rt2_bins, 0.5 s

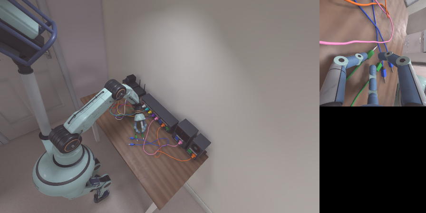R 459 -82 840, -29 -71 -64, -93 4 37, 29, tips 0 -23 146, 20 11 146, -20 12 147. Base. Camera -31 -554 1889, 56 41 -72, 72 -67 18

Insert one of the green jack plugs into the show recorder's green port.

0 124 116 113 128 128 125 202 128 128 128 128 128 128 128 128 128 128 128 128
